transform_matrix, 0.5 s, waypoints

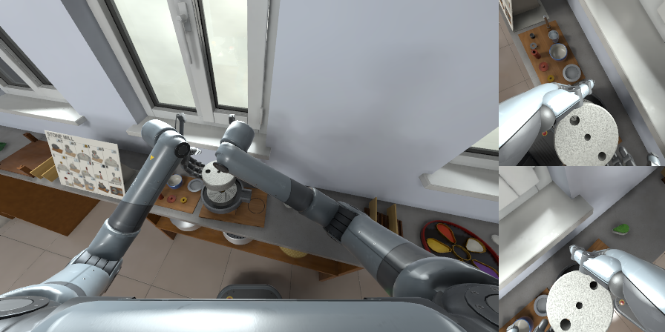R 548 94 295, 23 71 -67, 19 -71 -68, 8, tips 71 87 86, 29 108 119, 6 114 127, -18 110 120. L 546 158 298, 14 -77 -62, -23 -63 74, 8, tips 71 -87 86, 29 -108 119, 6 -116 126, -18 -109 121. Base. Head 0 50. Camera 131 2 781, 64 0 -77, 0 -100 0
right matrix: 0.956 0.186 0.228 0.548 -0.031 -0.706 0.708 0.094 0.293 -0.683 -0.669 0.295; gripper: 0.008; thumb: 0.071 0.087 0.086; index: 0.029 0.108 0.119; middle: 0.006 0.114 0.127; ring: -0.018 0.110 0.120
left matrix: 0.963 -0.230 0.139 0.546 -0.039 -0.633 -0.773 0.158 0.265 0.740 -0.619 0.298; gripper: 0.008; thumb: 0.071 -0.087 0.086; index: 0.029 -0.108 0.119; middle: 0.006 -0.116 0.126; ring: -0.018 -0.109 0.121
base: 0.000 0.000 0.000
head: 0.002 0.873

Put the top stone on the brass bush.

right matrix: 0.953 0.198 0.231 0.546 -0.053 -0.641 0.765 0.118 0.300 -0.741 -0.601 0.294; gripper: 0.000; index: 0.030 0.108 0.120; middle: 0.006 0.084 0.131; ring: -0.015 0.074 0.124
left matrix: 0.961 -0.241 0.135 0.545 -0.026 -0.566 -0.824 0.138 0.275 0.788 -0.551 0.294; gripper: 0.000; thumb: 0.071 -0.087 0.087; index: 0.029 -0.108 0.120; middle: 0.006 -0.082 0.131; ring: -0.015 -0.074 0.124
head: 0.005 0.872
